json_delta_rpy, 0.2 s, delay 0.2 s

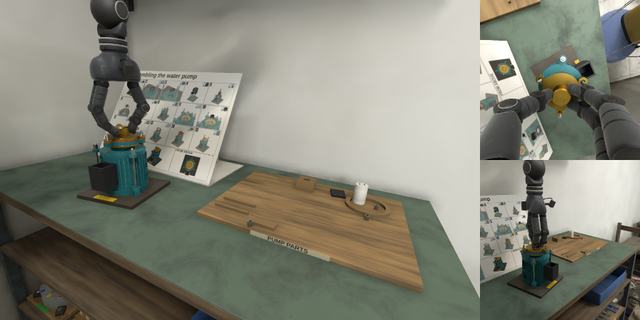R 679 -66 182, 0 0 -100, -82 57 0, 23, tips 0 -23 176, 15 23 178, -15 22 178. Base. Camera 141 -498 303, 93 20 -30, 22 -97 4

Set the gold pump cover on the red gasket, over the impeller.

{"arm": {"position": {"x": -0.1, "y": 0.1, "z": -0.3}, "grip": 0.19, "thumb": {"thumb_x": 0.0, "thumb_y": -4.1, "thumb_z": 0.7}, "index": {"index_x": 0.0, "index_y": 4.3, "index_z": 0.5}, "middle": {"middle_x": 0.0, "middle_y": 4.0, "middle_z": 0.4}}}
